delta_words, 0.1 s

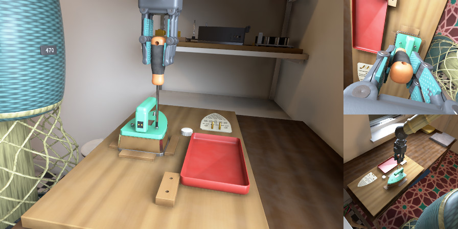R -26 41 530, 0 100 0, -97 0 23, 31. Camera 280, 2 31 95, 100 -5 0

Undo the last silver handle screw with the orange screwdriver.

R left 1 down 2 near 2 ccw 29 close 5
